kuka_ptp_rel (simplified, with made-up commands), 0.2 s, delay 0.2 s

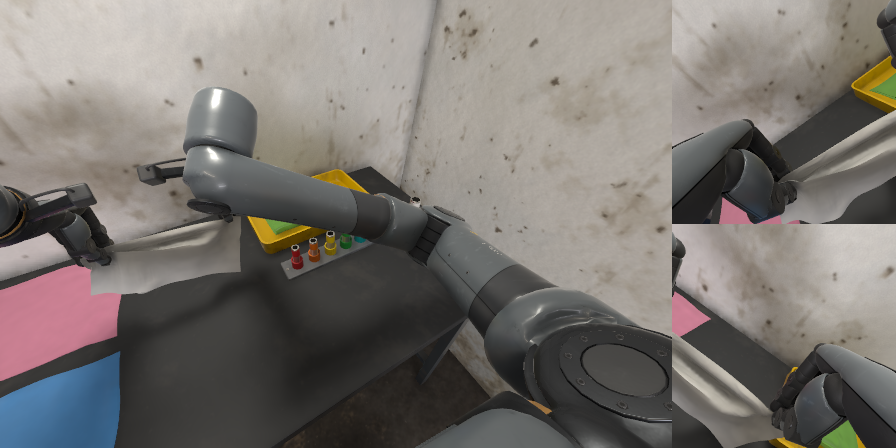R joints 60 31 -43 116 40 -102 65, 555 15 995, 0 6 -100, 99 13 1, 0, tips 15 35 122, 23 45 123, 6 46 124, -13 48 121. L joints 85 92 -70 118 -102 69 -120, 526 206 993, 2 -5 -100, -99 -15 -1, 0, tips 16 -36 122, 24 -51 125, 6 -54 124, -13 -48 121. Torso joints 550. Base. Camera 127 -32 1311, 68 -28 -68, -38 -92 0

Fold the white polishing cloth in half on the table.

R: PTP_REL {A1 0.05, A2 -0.05, A3 -0.09, A4 -0.43, A5 -0.07, A6 0.31, A7 -0.17}
L: PTP_REL {A1 -0.32, A2 -0.30, A3 -0.19, A4 -0.19, A5 -0.44, A6 -0.33, A7 0.15}
